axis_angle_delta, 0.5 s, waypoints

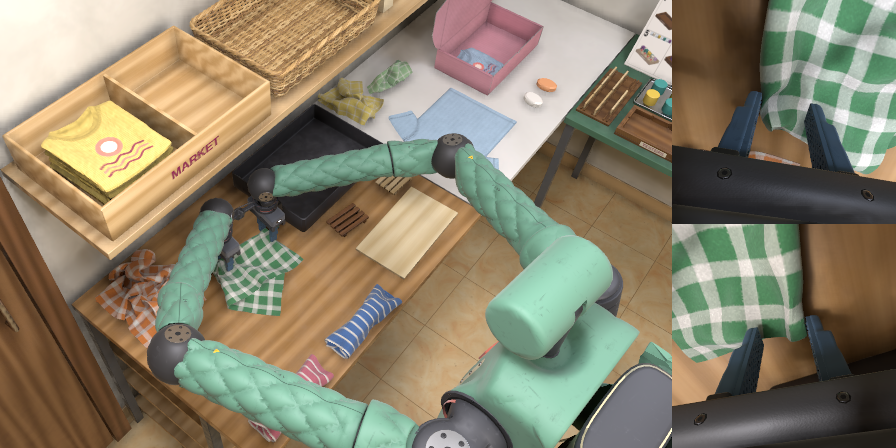R 897 -89 847, 0 0 -100, 100 -9 0, 40. L 911 66 846, 0 0 -100, -100 9 0, 40. Base. Camera -25 700 2474, 39 -46 -80, -73 -68 4

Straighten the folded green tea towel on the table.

right position: -0.6 -0.1 3.1; rotation: 0.01 0.13 0.99 1.3
left position: -1.2 0.7 3.3; rotation: -0.04 0.00 1.00 14.3
base: 0.0 0.0 0.0
